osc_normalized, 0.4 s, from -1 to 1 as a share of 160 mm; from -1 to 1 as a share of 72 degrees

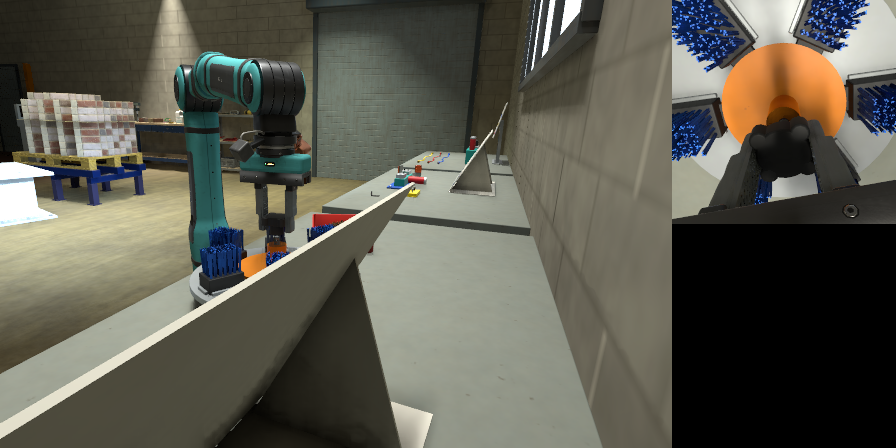R 396 -368 141, 0 0 -100, -100 5 0, 38. Camera 642 -1020 331, -20 94 -26, 98 22 2

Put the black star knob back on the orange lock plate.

[-0.002, -0.002, -0.047, 0.000, 0.000, 0.000, 0.51]
